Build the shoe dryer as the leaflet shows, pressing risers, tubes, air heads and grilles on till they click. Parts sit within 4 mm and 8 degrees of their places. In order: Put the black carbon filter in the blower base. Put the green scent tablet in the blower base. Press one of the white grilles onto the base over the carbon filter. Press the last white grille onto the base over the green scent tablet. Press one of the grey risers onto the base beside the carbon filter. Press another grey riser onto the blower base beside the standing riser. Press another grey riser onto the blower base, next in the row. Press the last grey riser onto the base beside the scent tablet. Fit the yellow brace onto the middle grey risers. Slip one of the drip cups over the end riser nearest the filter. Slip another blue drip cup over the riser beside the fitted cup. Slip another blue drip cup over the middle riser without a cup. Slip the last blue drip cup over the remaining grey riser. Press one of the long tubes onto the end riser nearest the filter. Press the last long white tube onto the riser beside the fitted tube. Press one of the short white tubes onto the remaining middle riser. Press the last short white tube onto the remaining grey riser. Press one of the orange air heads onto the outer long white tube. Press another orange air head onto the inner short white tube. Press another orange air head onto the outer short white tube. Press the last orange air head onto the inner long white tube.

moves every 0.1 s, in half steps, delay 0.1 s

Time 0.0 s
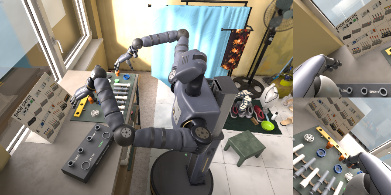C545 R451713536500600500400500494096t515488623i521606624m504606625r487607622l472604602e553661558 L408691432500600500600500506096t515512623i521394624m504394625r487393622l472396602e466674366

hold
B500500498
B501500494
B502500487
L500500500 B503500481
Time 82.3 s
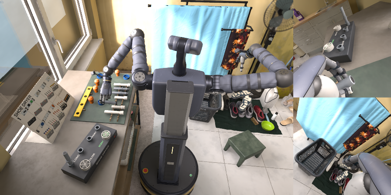C545 R662713542500600500513500599096t515488623i521606624m504606625r487607622l472604602e665661438 L411749492477596485492514599016t515469624i524439625m506438625r490459557l478459551e477657554

L455466418485480528500
L458466417485480528500
L459464415484482530500
L463462416484482530500
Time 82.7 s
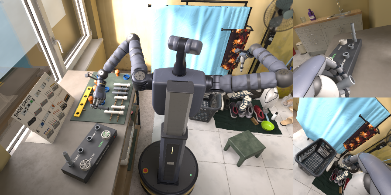C545 R662713542500600500513500599096t515488623i521606624m504606625r487607622l472604602e665661438 L400741473461587470474521594016t515469624i524439625m506438625r490458556l478458550e469667557

L469462414484482530500
L474464413484484530500
L479464414484484530500
L484468417484484530500
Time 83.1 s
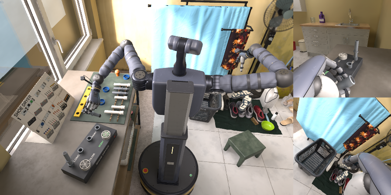C545 R662713542500600500513500599096t515488623i521606624m504606625r487607622l472604602e665661438 L393732454448572454457524587016t515469624i524439625m506438625r490458556l478458550e457678557

L489472420484486533500
L493478425484486533500
L496484427485486531500
L500488429485488531500
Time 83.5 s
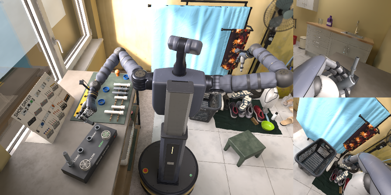C545 R662713542500600500513500599096t515488623i521606624m504606625r487607622l472604602e665661438 L390725434438550439441521578016t515469624i524439625m506438625r490458556l478458550e442694552

L501492430484488533500
L502494433486486534500
L503498436487486532500
L504502437487488532500e474584455
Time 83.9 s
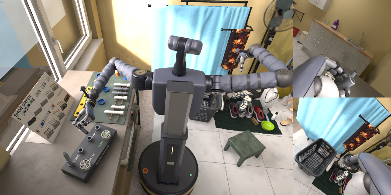C545 R662713542500600500513500599096t515488623i521606624m504606625r487607622l472604602e665661438 L390723420435529430430514570016t515469624i524439625m506438625r490458556l478458550e435707546

L503506438487488532500e480588450
L503512443489488529500e488586448
L503520450490490524500e495580447
L502530463491494518500t503476491r500499499
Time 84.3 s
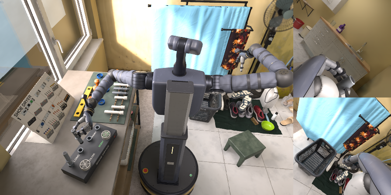C545 R662713542500600500513500599096t515488623i521606624m504606625r487607622l472604602e665661438 L391724407437507423423504563016t515469624i524439625m506438625r490458556l478458550e430725535

L502534478495496511500
L502522489
hold
hold
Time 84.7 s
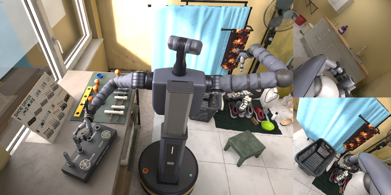C545 R662713542500600500513500599096t515488623i521606624m504606625r487607622l472604602e665661438 L391729403439500421421500561016t515469624i524439625m506438625r490457555l478458550e431737528

hold
L500502500
L497504501
L496508500
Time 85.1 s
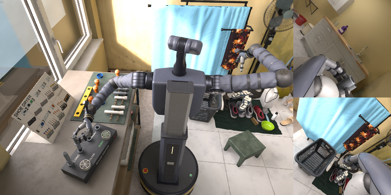C545 R662713542500600500513500599096t515488623i521606624m504606625r487607622l472604602e665661438 L391730403439500421421500561016t515469624i524439625m506438625r490457555l478458550e431737528

L497510501
L499512502
L500512500
L500510500
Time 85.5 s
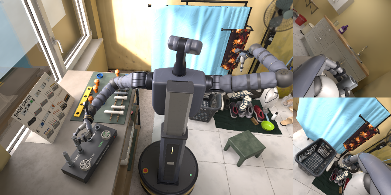C545 R662713542500600500513500599096t515488623i521606624m504606625r487607622l472604602e665661438 L391732403439500421421500561016t515469624i524439625m506438625r490457555l478458550e432738528

L501510498
L503512499501500503500
L503510499
hold
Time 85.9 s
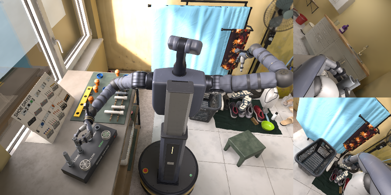C545 R662713542500600500513500599096t515488623i521606624m504606625r487607622l472604602e665661438 L391734403439500421421499561016t515469624i524439625m506438625r490457555l478458550e434740527

L500500500
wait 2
L500502500t505466485i497518493m499516493r499500501l500500501
L500506500t507457475i496523489m499521489
L500510500t507456475i496524489
L500512500t507456474i497526488m500523488
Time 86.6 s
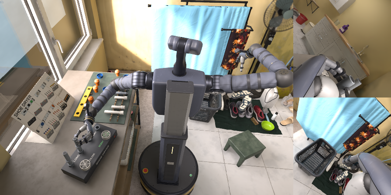C545 R662713542500600500513500599096t515488623i521606624m504606625r487607622l472604602e665661438 L391735403439500421421499561015t515468624i522438625m505438625r490457556l478458551e434741527

L499512502i499527488r500500499
L499512502
L500514500
L500516500
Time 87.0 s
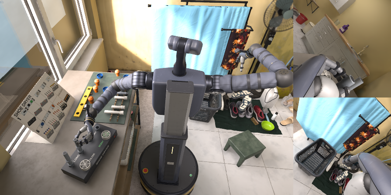C545 R662713542500600500513500599096t515488623i521606624m504606625r487607622l472604602e665661438 L391737403439499421421499561015t516468623i524438626m507438625r490457556l478458551e435743526

L497520501
L494524501
L494528501
L497530501
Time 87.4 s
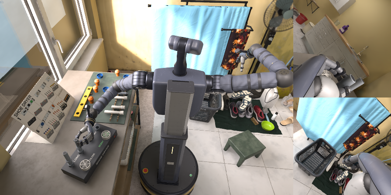C545 R662714543500600500513500599096t515488623i521606624m504606625r487607622l472604602e665661438 L392738403439498421421499561015t518467623i524438626m507438625r490457556l478458551e436744526

L497534501
L497538501
L497542501
L496544502
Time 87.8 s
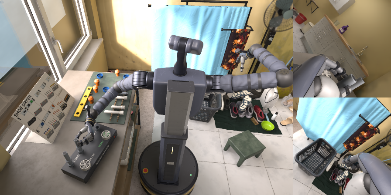C545 R663714543500600500513500599096t515488623i521606624m504606625r487607622l472604602e665661438 L392739403439497421421500561015t520468623i524438626m508438625r490457556l478458551e437746525

L495504497500500500500
L496500500504500498500
hold
L498506499
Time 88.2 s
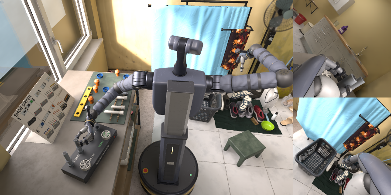C545 R662714542500600500513500599096t515488623i521606624m504606625r487607622l472604602e665662438 L391739403439497421421500561014t521468623i523438626m507438625r490457556l478458551e437746525

hold
R498500499
Lt501457476i496525489
L500506500504500500500t500478492i499512496m499511495
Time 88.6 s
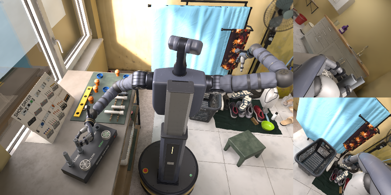C545 R662714542500600500513500599096t515488623i521606624m504606625r487607622l472604602e665661438 L391739403439498421421500561015t521468623i523438626m507438625r490457556l478458551e437745525

L500504500t499500500i499500500m500500501
L497502501t499501500i496498500m500498500
L497502501t499502500i498497500m500497500
Lt499503499i499497499m500497499
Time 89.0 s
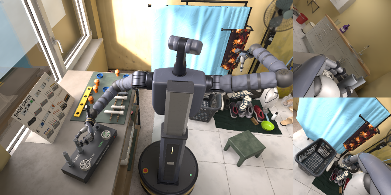C545 R662714542500600500513500599096t515488623i521606624m504606625r487607622l472604602e665661438 L392739403439499421421499561019t522470624i524437626m507436626r490457556l478458551e436744526

L498500499t497507500i499493500m499493500r500501502l501501502
L509496513t496506501i500494500m499494500r500501504l500501503
L525490532t495502501i500498500m499498500r500502507l501502505
L534488552500504496500t496502501i500498500m500499500l500501504
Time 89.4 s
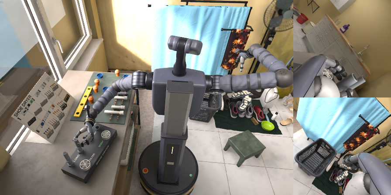C545 R662713542500600500513500599096t515488623i521606624m504606625r487607622l472604602e665661438 L392739404439500421421499561031t520476624i523430626m507430626r490458558l478459553e437743527

L534490566506512487500r500500503l500500503
L521498565507518481500r500500502l500500502
L503506552508520476500r500500502
L493514545510522473500l501500501
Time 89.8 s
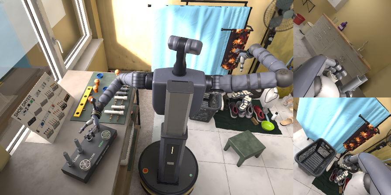C545 R662714542500600500513500599096t515488623i521606624m504606625r487607622l472604602e665661438 L398738417433508426426503567034t516478625i523429626m507429626r490459563l478460557e445736540

L491518549513522472500r500500502l501500501
L491520560515520472500
L493520571517518473500r500501501
L495522579519516474500l500501501
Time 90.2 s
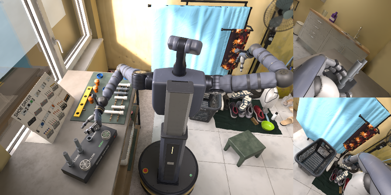C545 R662713542500600500513500599096t515488623i521606624m504606625r487607622l472604602e665661438 L396742428426529439439510578034t516478625i523428626m507429626r490459566l478460559e446720549

L495524584519514474500
L494524588521514473500
L495526591521514473500
L497526595521512473500l501500500
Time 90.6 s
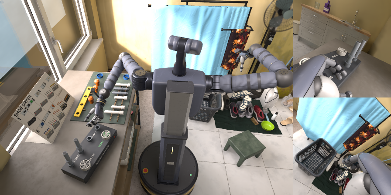C545 R662714542500600500513500599096t515488623i521606624m504606625r487607622l472604602e665661438 L395748447428552453450509586034t516478625i523428626m507429626r490460566l478461559e453700557

L496526597521512473500
L500526599522512472500
L501524600522512472500
L504522599520514472500
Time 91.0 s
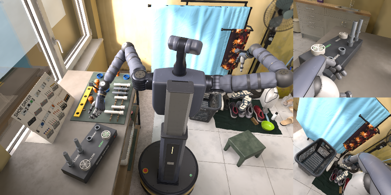C545 R662714542500600500513500599096t515488623i521606624m504606625r487607622l472604602e665661438 L395754469438572470460504591034t516478625i523428626m507429626r490460566l479461559e460681558

L508520600518514471500e526444493
L517516600516516470500e527448491
L524512602514516471500e525448490
L530508599511518471500e526452488
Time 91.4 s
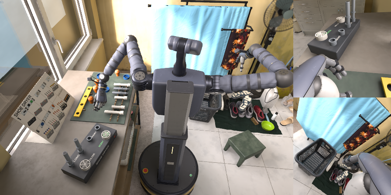C545 R662714542500600500513500599096t515488623i521606624m504606625r487607622l472604602e665662438 L398759491453587486470499595034t516478625i523428626m507429626r490460566l479461559e465668557

L537504596509520470500e531456489
L544496591506522471500
L554490588503524473500
L560488585500526474500
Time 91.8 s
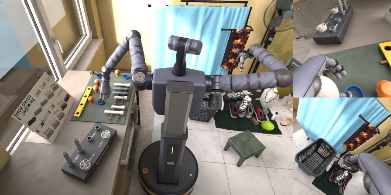C545 R662713542500600500513500599096t515488623i521606624m504606625r487607622l472604602e665661438 L407760513472596498484498599034t516478625i523428626m507429626r490460566l479461559e472659554

L561488583500526474500
L560496578499524476500
L555504570498522477500
L542516554499518483500
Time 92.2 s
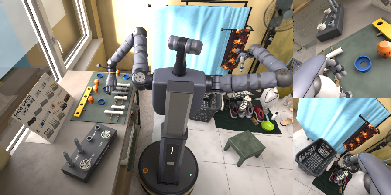C545 R662714542500600500513500599096t515488623i521606624m504606625r487607622l472604602e665661438 L420758531491600500503500600034t516478625i523428626m507429626r490460566l479461559e482653552

L526526533500512488500
L512524515
L504512505
hold
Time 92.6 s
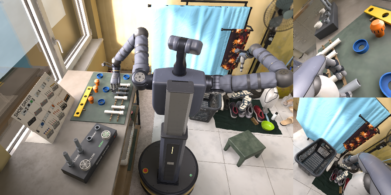C545 R662714542500600500513500599096t515488623i521606624m504606625r487607622l472604602e665661438 L427762539500600500512500599034t516478625i523428626m507429626r490460566l479461559e484655553

L498500499500500500500
hold
hold
L500506500
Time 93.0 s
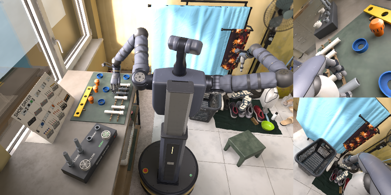C545 R662714542500600500513500599096t515488623i521606624m504606625r487607622l472604602e665661438 L427763539500600500512500599034t516478625i523428626m507429626r490460566l479461559e483655553

L499514497
L499524497
L498530499
L499528502
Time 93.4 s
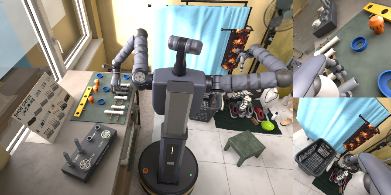C545 R662714542500600500513500599096t515488623i521606624m504606625r487607622l472604602e665661438 L427767539500600500512500599034t516478625i523428626m507429626r490460566l479461559e483657554

L500522500t499497500i500502500m500502500
L500512500t499493500i500506500m500506500
L500506500
Lt500494500i500507500m500506500
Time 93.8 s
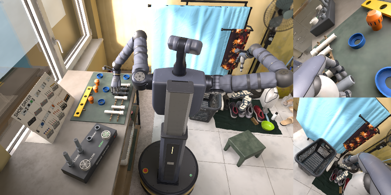C545 R662714542500600500513500599096t515488623i521606624m504606625r487607622l472604602e665661438 L427771539500600500512500599024t515473625i523433626m507434626r490460566l479461559e481661556

Lt500494500i500506500m500506500
Lt501492498i500505499m500504499r500500499
Lt502483494i499508497m499508496r500500497l500500498
Lt502477491i499510496m499510495l501500497
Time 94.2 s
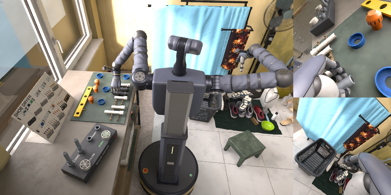C545 R662714542500600500513500599096t515488623i521606624m504606625r487607622l472604602e665661438 L427771539500600500512500599017t515469625i523437626m507437626r490460565l479461559e481661556

Lt502481493i499509497m499509496r500500497
Lt502478492i499511496m500511495r500500497l501499497
Lt502477491i498512496r500500497
Lt502476491m499512495r500500497l500500498
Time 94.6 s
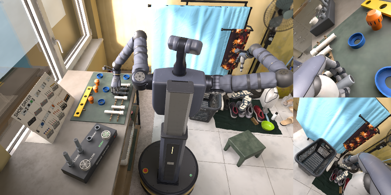C545 R662714542500600500513500599096t515488623i521606624m504606625r487607622l472604602e665661438 L427771539500600500512500599016t515468624i524437625m507437625r490460562l479460555e481661556

L501484498r500499497l500500498
L499458497l500500498
L488436485496494502500r500499497l500499498
L474426467493484507500r500499498l500499498
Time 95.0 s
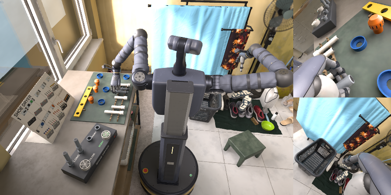C545 R662714542500600500513500599096t515488623i521606624m504606625r487607622l472604602e665661438 L426763538499600499511501599016t515468624i523437625m506437625r490459558l479460553e483656554

L459432448490476513500
L451448439488474516500
L450460429487472518500r500499499l500499499
L455464420485474521500
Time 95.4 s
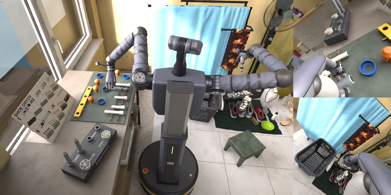C545 R662714542500600500513500599096t515488623i521606624m504606625r487607622l472604602e665661438 L418752527491599491494508599016t515468624i523437625m506437625r490459557l478459551e482653552

L462464413482476524500
L467464409483478527500r499499499
L473464408485482528500e496520510
L477464405485484528500e496520510
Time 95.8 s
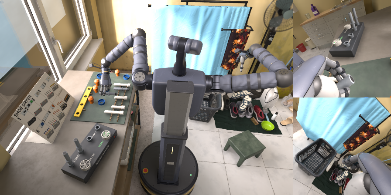C545 R662714542500600500513500599096t515488623i521606624m504606625r487607622l472604602e665661438 L409744507476594477474516595016t515468624i523437625m506437625r490458556l478458551e480657554

L479466405484484530500
L481468406482484529500
L483470409482484529500
L486474413482484529500
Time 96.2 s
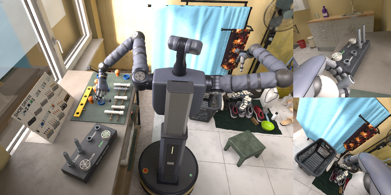C545 R662714542500600500513500599096t515488623i521606624m504606625r487607622l472604602e665661438 L404736486460584462459520589016t515468624i523437625m506437625r489457556l478458551e478663557

L488476417481484531500
L490478421481486531500
L493482425482486529500
L493484427482484529500
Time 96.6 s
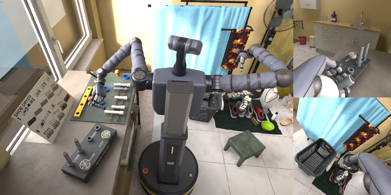C545 R662714542500600500513500599096t515488623i521606624m504606625r487607622l472604602e665661438 L401730467448567447445521581016t515468624i523437625m506437625r489457556l478458551e472675560

L495486429482484529500
L497488432483484527500
L500492436481484526500
L499494438480484528500
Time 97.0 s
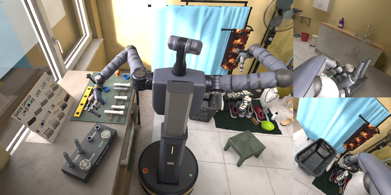C545 R662714542500600500513500599096t515488623i521606624m504606625r487607622l472604602e665661438 L400726452443547433431518570016t515468624i523437625m506437625r489457556l478458551e463691560

L499494441483484527500
L501496442483484527500
L501500442483482527500
L501502442483482527500
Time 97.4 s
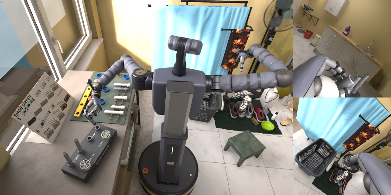C545 R662714542500600500513500599096t515488623i521606624m504606625r487607622l472604602e665661438 L400724437446522419419510557016t515468624i523437625m506437625r489457556l478458551e451711554

L499508445482484524500
L500514448483486523500
L500520458488490519500
L501528472493494512500
